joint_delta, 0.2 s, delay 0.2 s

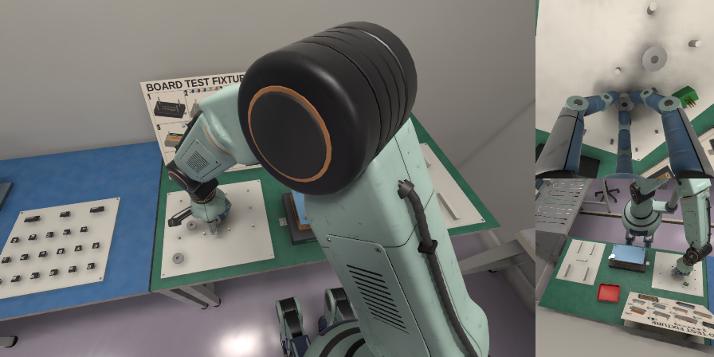R joints -38 28 107 -11 37 47, 348 298 20, -1 0 -100, 100 0 -1, 20, tips 0 -18 146, 15 8 145, -17 9 146. Torso joints 165. Base. Head -10 56. Camera 50 198 643, 55 -10 -83, -17 -98 0

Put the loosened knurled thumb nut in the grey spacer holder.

R500500500500500487488t500499500i501500500m499500500
